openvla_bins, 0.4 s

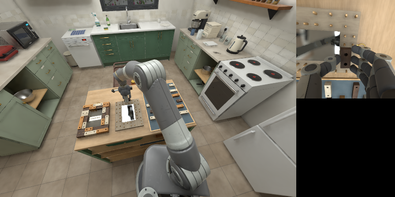R -198 2 926, -1 59 80, -21 -79 58, 24, tips 0 -24 176, 30 23 178, 0 23 178, -30 24 178. Base. Camera 814, 0 -63 -78

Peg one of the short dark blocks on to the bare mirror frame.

68 140 124 128 128 130 16 128 128 128 128 128 128 128 128 128 128 128 128 128 128 128
